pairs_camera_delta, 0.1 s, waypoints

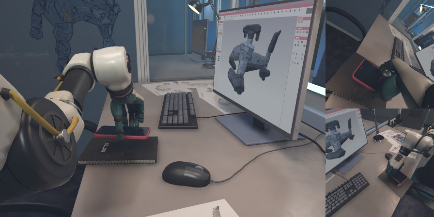R -107 60 708, 3 95 31, 8 -31 95, 69, tips 15 8 125, 21 92 128, 4 91 125, -12 91 121, -27 91 109. Camera 342, -3 -95 -30

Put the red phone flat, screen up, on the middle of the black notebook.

position x=-15 y=+25 z=+15 rotation rx=+0.2 ry=-5.1 rz=-1.2 grip=-14 thumb thumb_x=-2 thumb_y=+27 thumb_z=-4 index index_x=+0 index_y=-7 index_z=+1 middle middle_x=+0 middle_y=-14 middle_z=-2 ring ring_x=+1 ring_y=-7 ring_z=+0 little little_x=+0 little_y=+2 little_z=+0
